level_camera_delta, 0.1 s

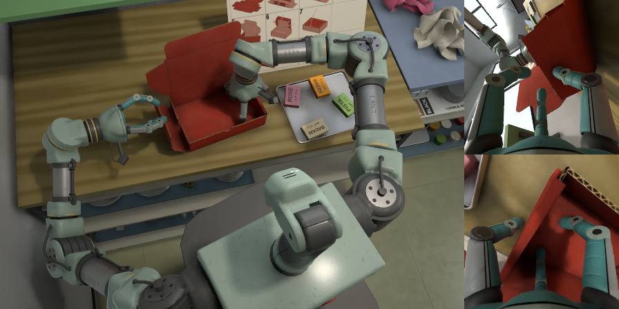R 81 1099 648, 4 100 2, -91 4 -40, 68, tips 0 -43 146, 37 19 146, -36 19 146. L -155 985 544, 90 20 39, -19 98 -8, 42, tips 0 30 147, 24 -14 146, -25 -14 146. Base. Camera 1116, 4 91 40, 100 -4 0

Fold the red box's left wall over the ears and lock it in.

R501509499500500498507t500500500i502505502m498507502 L535498517499500503499t500499499i500500500m500500499 B500500500
